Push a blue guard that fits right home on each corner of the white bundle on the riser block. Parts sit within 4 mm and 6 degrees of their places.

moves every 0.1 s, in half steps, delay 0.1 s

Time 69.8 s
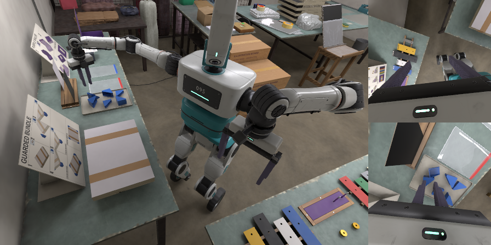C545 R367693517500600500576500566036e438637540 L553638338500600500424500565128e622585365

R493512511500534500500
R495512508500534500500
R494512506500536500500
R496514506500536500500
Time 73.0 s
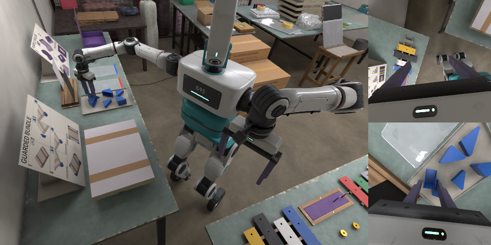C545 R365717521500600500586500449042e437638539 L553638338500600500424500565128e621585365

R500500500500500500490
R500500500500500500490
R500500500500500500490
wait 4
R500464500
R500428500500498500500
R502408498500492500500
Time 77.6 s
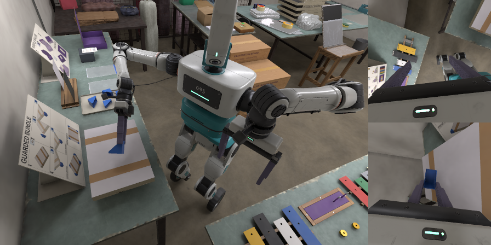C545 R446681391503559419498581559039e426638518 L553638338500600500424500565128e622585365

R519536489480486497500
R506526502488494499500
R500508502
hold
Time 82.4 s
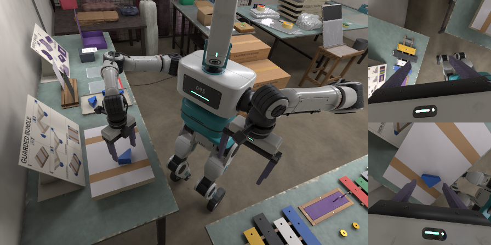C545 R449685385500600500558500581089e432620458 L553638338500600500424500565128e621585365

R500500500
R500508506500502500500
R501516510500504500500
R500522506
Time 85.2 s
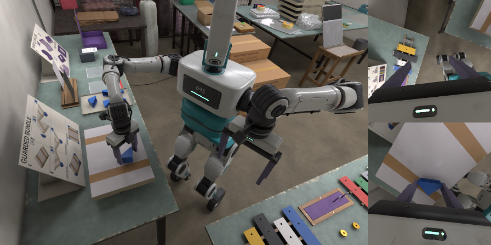C545 R453691384500600500557500582077e432624457 L553638338500600500424500565128e621585365

R575476455500488500500
R579484452500488500500
R583492452500488500500
R583496452500486500500
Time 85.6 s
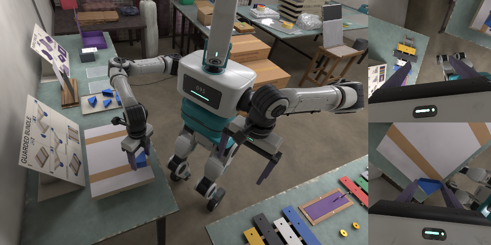C545 R470686374500600501549499587077e440620444 L553638338500600500424500565128e622585365

R581500452498486500500
R575506457498488500500
R554526468500492500500
R531548482500494500500
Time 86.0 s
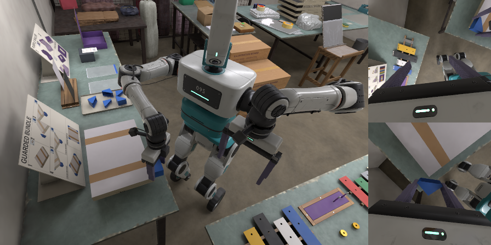C545 R487687364499600501540499592077e454621432 L553638338500600500424500565128e621585365

R512564493
R502572498
R500564500
R500546500
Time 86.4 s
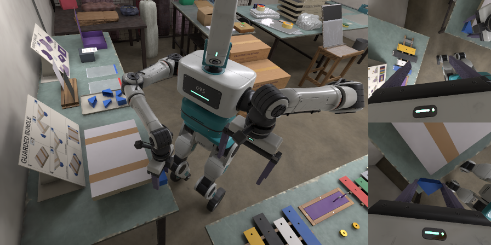C545 R490702362499600501539499592077e456628428 L553638338500600500424500565128e622585365

R500524500
hold
hold
hold
R494500502498500500500
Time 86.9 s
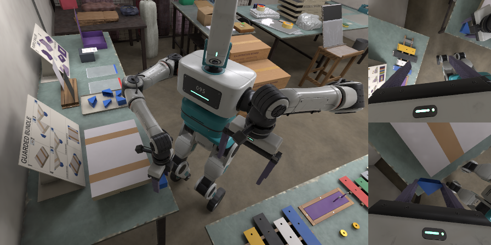C545 R490706362499600501539499592077e456631428 L553638338500600500424500565128e622585365

R486498505498500498500
R480498507
R479500509
R473500512
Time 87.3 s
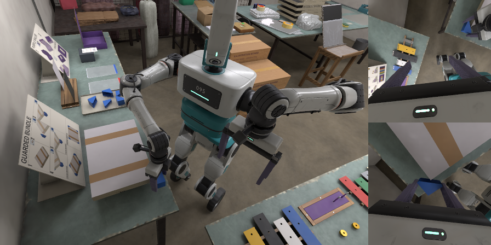C545 R487706363500600500539500592077e453631430 L553638338500600500424500565128e622585365

R467500514
R465500514
R469500512
R477500510
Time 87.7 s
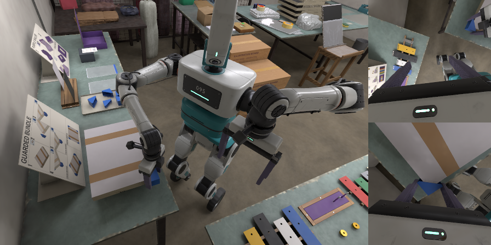C545 R480706366500600500539500592077e449631434 L553638338500600500424500565128e622585365

R482500507
R490500505
hold
hold
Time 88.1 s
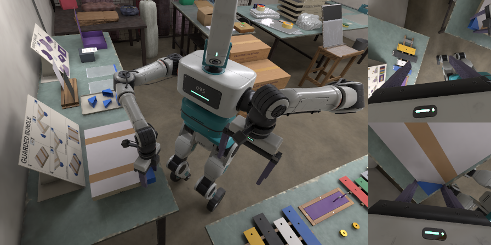C545 R477706368500600500539500592077e446631436 L553638338500600500424500565128e622585365

hold
R496500502500500500512
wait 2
R500500500
R502482500
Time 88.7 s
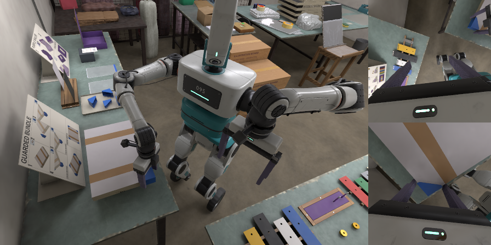C545 R476706368500600500539500592089e446631436 L553638338500600500424500565128e622585365

R502450500
R494434506
R481436519500498500500
R465452539502496500500e471468540
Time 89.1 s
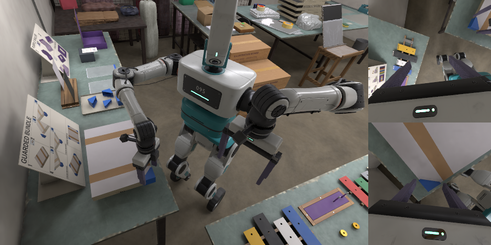C545 R476697368500600499539500592089e445626437 L553638338500600500424500565128e622585365

R444470560502494500500
R431482575500494500500
R427490579500494500500
R427496581502494500500
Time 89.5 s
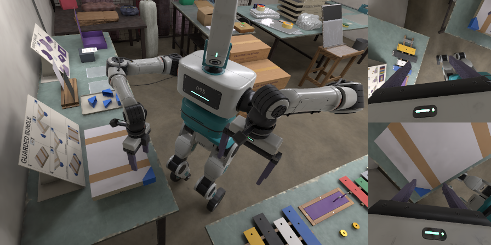C545 R465689381500600499535501594089e436621451 L553638338500600500424500565128e621585365

R429498581502494500500
R429500581502494500500
R430500583502494500500e472502592
R430500583502494500500
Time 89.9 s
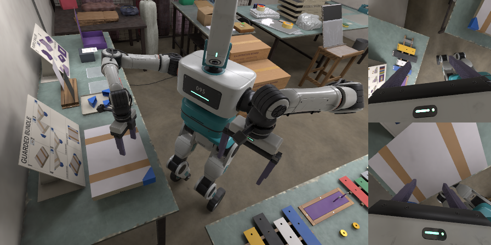C545 R449689399500600499530501595089e426623471 L553638338500600500424500565128e622585365

R432500583502492502500
R432502583502492502500
R432500583502494500500
R434500585502494500500
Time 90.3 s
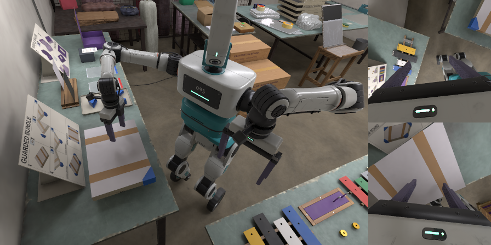C545 R433689418500600499525501597089e422625492 L553638338500600500424500565128e622585365

R436500585500494500500
R436500587500494500500
R434500587502494502500
R434500587502494502500
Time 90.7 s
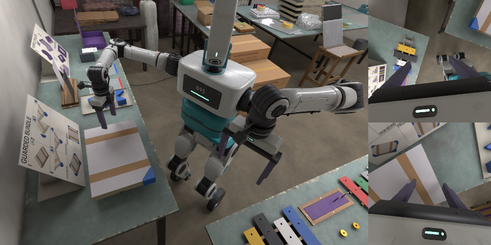C545 R419689437500600499520501598089e424629512 L553638338500600500424500565128e622585365

R436500587502494500500
R438500586502494500500
R438500586500494500500
R438500588500494502500
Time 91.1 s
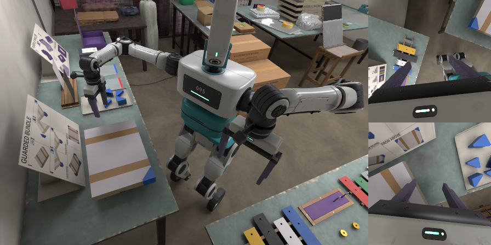C545 R404689457500600500515500599089e430633527 L553638338500600500424500565128e622585365

R438500590502494502500
R440500588502494500500
R440502588502494500500
R442506590500492502500
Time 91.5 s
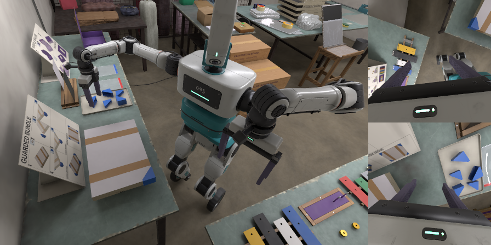C545 R391689477501600499511500599089e435635536 L553638338500600500424500565128e622585365

R442512590500492502500
R444524588502494502500
R448538582502494502500
R455554571502494502500
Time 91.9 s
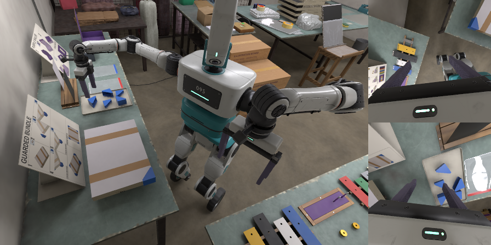C545 R378692497501600499505501600089e438637541 L553638338500600500424500565128e622585365

R466568554500494502500
R476570536500494502500
R487562519
R496544506500498502500
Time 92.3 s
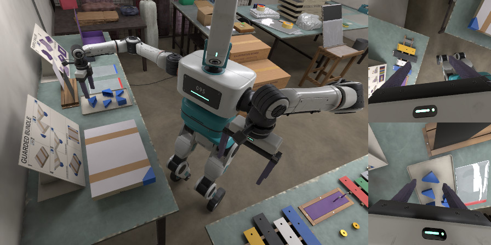C545 R370706510500600500500500600089e439638541 L553638338500600500424500565128e622585365

hold
R500502500
R500498498500500500500
R500500498
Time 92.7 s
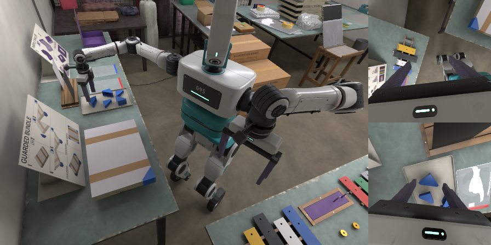C545 R370711511500600500499500600089e439638541 L553638338500600500424500565128e622585365

hold
hold
R500518498
R500534498
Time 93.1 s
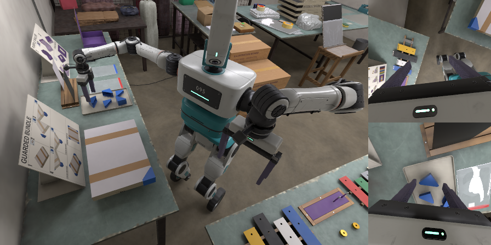C545 R370712511500600500499500600089e439638541 L553638338500600500424500565128e621585365

R500542500
R500542502
R500534500
R500524500
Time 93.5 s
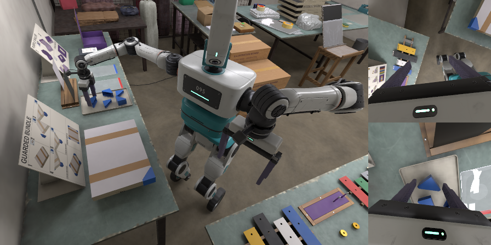C545 R370721511500600500499500600089e438638540 L553638338500600500424500565128e621585365

hold
R500502500
R500500500500500500460
R500500500500500500460
R500500500500500500460
hold
